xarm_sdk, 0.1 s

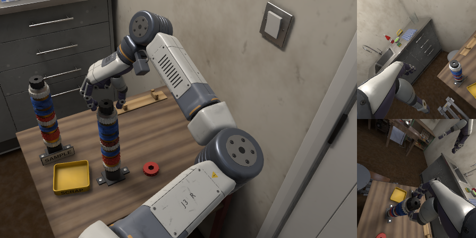R 553 -320 289, 0 1 -100, 19 98 0, 44, tips 15 18 124, 23 77 126, 6 76 125, -10 40 66, -21 38 59. L 625 -8 417, 0 0 -100, -100 0 0, 96, tips 15 12 123, 21 -106 124, 4 -106 125, -13 -107 122, -28 -104 102. Base. Camera -76 -297 828, 69 -23 -68, -25 -97 7
right.set_servo_cartesian([552.6, -319.6, 289.4, 179.7, -0.1, 169.1])
right.set_gripper_position(390)
right.move_thumb(15.3, 17.6, 124.0)
right.move_index(23.4, 76.8, 125.6)
right.move_middle(6.0, 76.5, 125.3)
right.move_ring(-9.6, 40.0, 66.0)
right.move_little(-21.3, 38.5, 58.6)
left.set_servo_cartesian([624.9, -7.7, 417.4, 180.0, 0.0, -89.9])
left.set_gripper_position(850)
left.move_thumb(15.1, 12.0, 123.1)
left.move_index(21.1, -105.7, 124.2)
left.move_middle(4.0, -106.2, 125.3)
left.move_ring(-12.5, -106.9, 121.5)
left.move_little(-28.1, -104.4, 102.2)
base.move(0.0, 0.0, 0.0)

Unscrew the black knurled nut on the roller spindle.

right.set_servo_cartesian([554.8, -313.6, 289.9, 179.7, -0.1, 163.8])
right.set_gripper_position(396)
right.move_thumb(14.6, 16.9, 124.0)
right.move_middle(6.8, 76.2, 125.3)
right.move_ring(-9.6, 40.1, 66.2)
right.move_little(-21.3, 39.4, 59.3)
base.move(-0.2, -0.1, 0.0)
